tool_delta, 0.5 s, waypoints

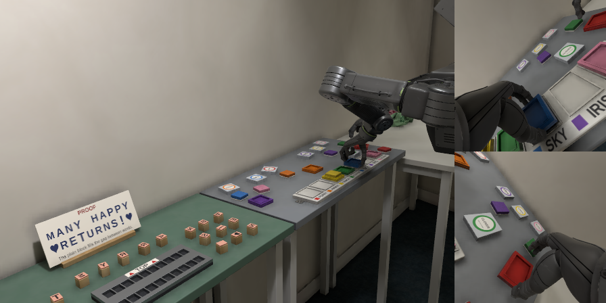R 565 512 1802, 0 100 0, -92 0 39, 68, tips 13 -1 105, 20 80 106, 5 79 105, -8 34 55, -18 33 50. L 455 521 1530, 0 100 0, 74 0 -67, 53, tips 13 -5 104, 20 -71 105, 5 -71 105, -9 -36 47, -18 -35 43. Base. Camera 555, -1 29 96, 100 5 0

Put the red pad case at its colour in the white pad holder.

R499499528500500500491t500505500i500496500m500495500r500500500l500500499 L496499507500500502485t501481499i499509500m501509498r500500500l501501501 B500499500
